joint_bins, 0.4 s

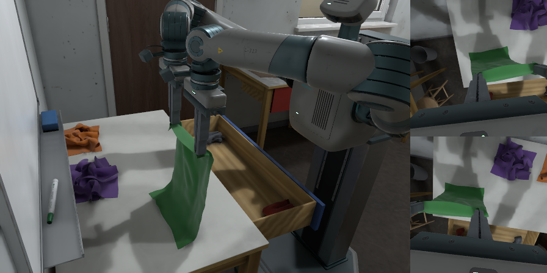R joints 116 21 -99 89 -66 91 67, 609 -62 1054, 1 0 -100, 0 -100 0, 2. L joints 121 26 -106 93 117 -86 62, 609 113 1053, 1 -1 -100, 0 -100 1, 2. Torso joints 603. Base. Camera 911 714 1469, -40 -77 -49, -90 44 5

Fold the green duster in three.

125 135 126 160 124 116 150 1 127 136 126 160 122 141 149 1 128 128 128 128
